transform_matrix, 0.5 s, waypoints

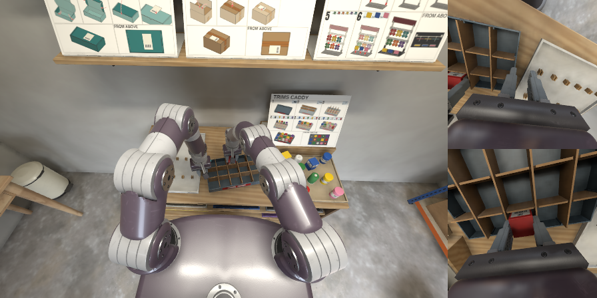R 542 -19 891, 1 0 -100, -22 98 -1, 43. L 428 131 932, 2 1 -100, -22 98 1, 26. Base. Camera 16 4 1755, 57 2 -82, 4 -100 0
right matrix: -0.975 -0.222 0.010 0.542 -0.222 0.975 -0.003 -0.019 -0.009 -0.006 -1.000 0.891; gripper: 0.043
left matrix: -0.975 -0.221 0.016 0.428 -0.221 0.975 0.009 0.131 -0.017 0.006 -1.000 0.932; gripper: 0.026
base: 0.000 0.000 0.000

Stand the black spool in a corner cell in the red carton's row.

right matrix: -0.973 -0.229 0.009 0.541 -0.229 0.973 -0.004 -0.020 -0.008 -0.006 -1.000 0.891; gripper: 0.058
left matrix: -0.975 -0.221 0.015 0.428 -0.221 0.975 0.010 0.131 -0.017 0.007 -1.000 0.932
